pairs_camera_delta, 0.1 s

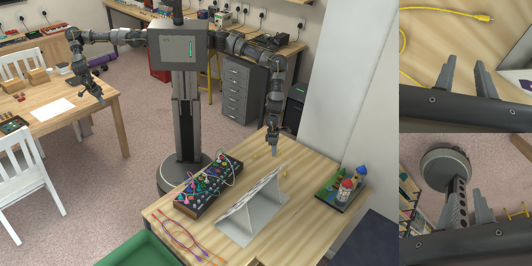R -640 -205 2023, 23 61 76, -73 -41 55, 24. L 436 117 1799, 12 92 36, -33 38 -86, 30. Base. Camera 2115, -2 -79 -62

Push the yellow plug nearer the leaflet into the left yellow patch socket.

R: position x=+0 y=+0 z=+0 | L: position x=+13 y=+7 z=-8 rotation rx=-5.0 ry=+14.8 rz=+4.0 | base forward=+0 left=+0 turn_left=+0.0
